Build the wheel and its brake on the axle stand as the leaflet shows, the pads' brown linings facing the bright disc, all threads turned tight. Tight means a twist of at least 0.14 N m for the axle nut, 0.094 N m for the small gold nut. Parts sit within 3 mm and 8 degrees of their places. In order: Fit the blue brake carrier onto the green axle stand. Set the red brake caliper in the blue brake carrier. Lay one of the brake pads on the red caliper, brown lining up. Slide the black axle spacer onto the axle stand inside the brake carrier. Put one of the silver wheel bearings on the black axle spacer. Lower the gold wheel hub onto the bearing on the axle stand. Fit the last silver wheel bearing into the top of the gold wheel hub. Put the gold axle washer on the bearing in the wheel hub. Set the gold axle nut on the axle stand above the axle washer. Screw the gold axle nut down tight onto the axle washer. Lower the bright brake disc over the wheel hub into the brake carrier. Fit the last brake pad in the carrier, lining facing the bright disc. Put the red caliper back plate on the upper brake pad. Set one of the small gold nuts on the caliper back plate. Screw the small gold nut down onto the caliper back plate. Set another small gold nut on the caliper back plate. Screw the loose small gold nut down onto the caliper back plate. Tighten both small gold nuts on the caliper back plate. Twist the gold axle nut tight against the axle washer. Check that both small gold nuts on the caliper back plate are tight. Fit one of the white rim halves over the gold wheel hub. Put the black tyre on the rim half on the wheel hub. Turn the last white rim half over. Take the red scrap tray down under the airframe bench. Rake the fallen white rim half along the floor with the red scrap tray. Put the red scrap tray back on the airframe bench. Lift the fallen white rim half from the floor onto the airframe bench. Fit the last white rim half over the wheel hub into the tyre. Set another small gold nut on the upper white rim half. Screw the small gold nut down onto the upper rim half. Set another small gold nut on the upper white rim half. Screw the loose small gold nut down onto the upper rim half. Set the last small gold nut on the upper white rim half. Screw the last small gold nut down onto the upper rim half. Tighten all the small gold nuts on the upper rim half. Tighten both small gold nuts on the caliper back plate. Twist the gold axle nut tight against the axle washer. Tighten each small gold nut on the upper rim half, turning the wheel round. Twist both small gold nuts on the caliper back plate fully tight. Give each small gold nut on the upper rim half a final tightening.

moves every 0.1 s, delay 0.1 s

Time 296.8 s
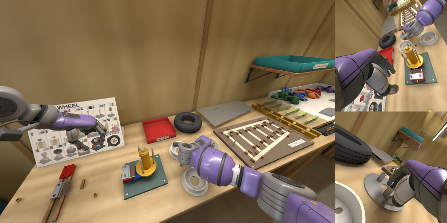C533 R553626359536588532566452557027t515526624i523568625m507568625r490540566e574579280 L436572318501600500427501431030t515475624i524430625m506430625r490460566e376531242 E501533

Rt500504500i500495500m500495500
Rt500504500i500494500m500495500
Rt500504500i500499500m500500499
Rt500504500i500501499m500501499
Rt500504500
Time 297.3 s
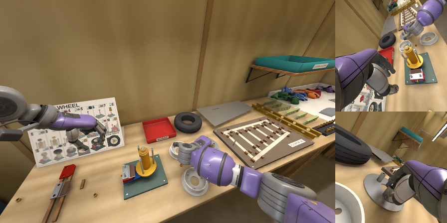C533 R554626359537587532566451557016t515532624i524563626m507563625r490540566e574579280 L436572318501600500427501431030t515475624i524430625m506430625r490460566e376531242 E501533

Rt501505499i499493499m500495499
R500500500t502514495i498487497m499490497r500500497
Rt502522490i498484495m499486494
Rt502522491m499488495r500500497
Rt502522491i497485495m500489495r500500497
hold
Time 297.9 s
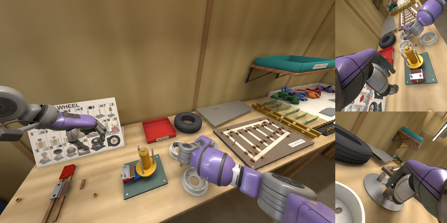C533 R554626359536588532566452557010t515536623i525561625m506560624r490540563e574579280 L436572318501600500427501431030t515475624i524430625m506430625r490460566e376531242 E501533

Rr500500497
hold
Rr500501497
R500497500 L502499502498499499500t500502500i500498500m500498500
R500488500 L510496510494499495500
R499476499500498499500r500501499 L518494518491498491500
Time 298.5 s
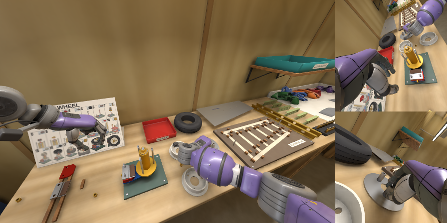C533 R554626359536588532567452557010t515536623i524561626m506559625r490541558e574579280 L437572319501600499428500431031t515476624i524430625m506430625r490460566e376531243 E501533

R496462498500494499500 L522492522489498488500
R492453496501490500500 L523492522488497487500e512500533
R487452493501486500500r500501499 L524492522488497487500e513499532
R485457491500482499500e525481499 L524492522488497487500
R484462491500480499500e525481498 L524493523488497487500
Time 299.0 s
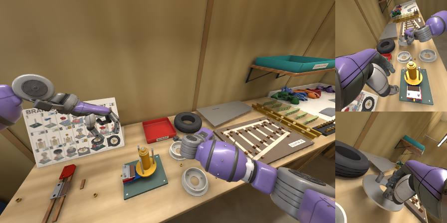C533 R550608358532588536559452565010t515536623i524561626m506560625r490542556e582573280 L448568328521596480430501428034t515477624i524429626m506428625r490460566e382531259 E501533

R485462492501480500500e523481497 L523492522488497488500
R484463491501480500500e521482496 L522494520489498488500
R484463492501480500500e520482496 L518495516491498490500
R484465492501480500500e519482495 L510497509
R484470491500480500500e518483494 L503500503499499498500
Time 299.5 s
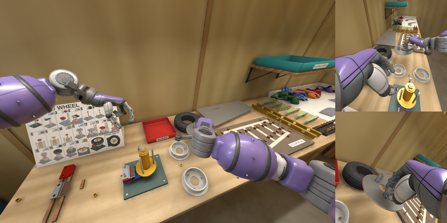C533 R542590353517588545531452582010t514536623i524561626m506560625r490543556e594563278 L461563338542583463433500425034t515477624i524429626m506428625r490460566e391533274 E501533

R485472491501480500500e517484493
R485477492501480500500e516486492 L499500499500500500500
R485481492501480500500e515487492
R485482492501480500500e514486492
R485485492501480501500e513488491
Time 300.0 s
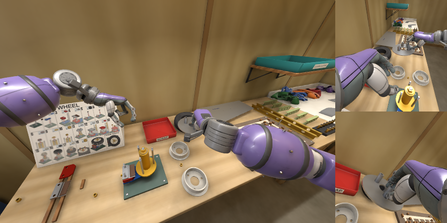C533 R533577349500588548500452588010t514536623i524560626m506560625r490543556e602556275 L461563339543582462434500425034t515477624i524429626m506428625r490460566e391533274 E501533

R485488493501480501500e512489491
R485491492501480501500e510490492
R485493492500480500500e509490493
R485494493500480500500e508490494
R484495493501480501500e506490496
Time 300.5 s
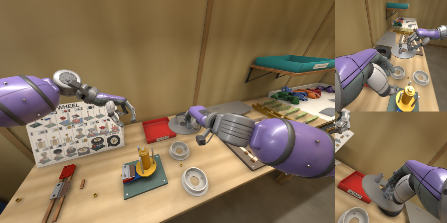C533 R524572345484588545469452582010t514536623i524560626m506560625r490543556e608550271 L461563339543582462434500425034t515477624i524429626m506428625r490460566e391533274 E501533

R485499493501480501500e504491498
R485498493501480501500e503489500
R485498493500480501500
R484498492500480501500t505521492i497485494m499488494
R484498493500479501500
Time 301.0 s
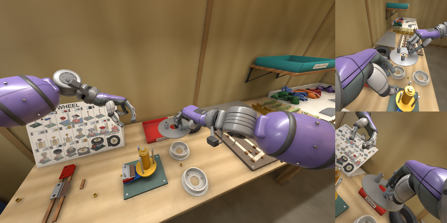C533 R515572342469588536442452566010t514536623i524560626m506560625r490543556e610544271 L461563339543582462434500425034t515477624i524429626m506428625r490460566e391533274 E501533

R484498493500479501500
R485497494501480501500
R484498494501481501500e491501510
R484498494500481501500
R484499492500480501500
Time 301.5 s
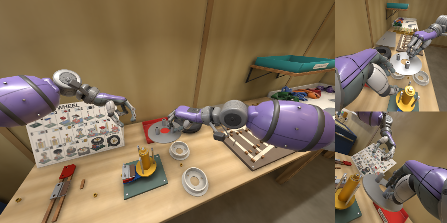C533 R507572338458588522422452541010t515535623i524560626m505560625r490543556e607537276 L461563339543582462434500425034t515477624i524429626m506428625r490460566e391533274 E501533

R483497492501479501500
R483498493501480501500
R483498493500480501500
R484498493500480501500
R484498493500480501500
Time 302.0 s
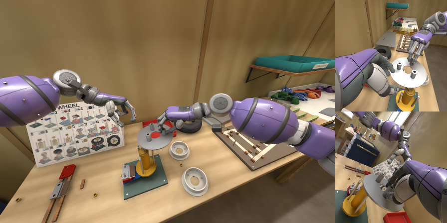C533 R498572334453588506413452511010t515535623i524560626m505559625r490543556e597546283 L461563339543582462434500425034t515477624i524429626m506428625r490460566e391533274 E501533

R484498494500480501500
R483499494500480501500e470503517
R484503494500482501500e470502515
R486512494500485501500e474505511
R491515496500490501500
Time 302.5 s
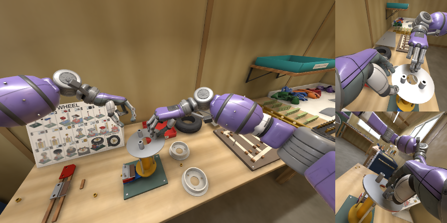C533 R489572330453588489415452479010t515535623i524560626m505559625r490543556e582550292 L462563339543582462434500425034t515477624i524429626m506428625r490460566e392533274 E501533

R496511498
Rt502521492i497484494
hold
hold
R501498500499499501500
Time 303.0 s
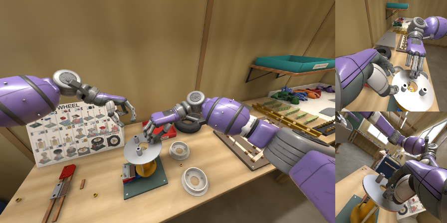C533 R487577329454587485417452472010t514535623i524560626m505559625r490543556e577552293 L462563339543582462434500425034t515477624i524429626m506428625r490460566e391533274 E501533

hold
R501502499498504503500 L502506498
R501507498497509506500 L505513495
R502506498498508506500 L507518493
R501501499499504503500 L508518493
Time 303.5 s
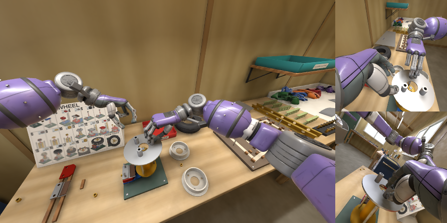C533 R487579329450585485418448477010t513535624i524560626m505560625r490543556e579554292 L462566338543582462434500425034t515477624i524429626m506428625r490460566e391534274 E501533

R500498500 L507518493
L507518493
L505513495
Rt505521492
hold
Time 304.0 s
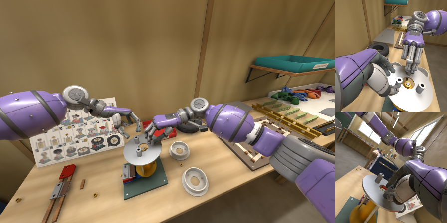C533 R487579329448584486418446481010t513535624i524560626m505560625r490543556e581556290 L466575335543582462434500425034t515477624i524429626m506428625r490460566e391538273 E501533

hold
hold
hold
hold
L500499500
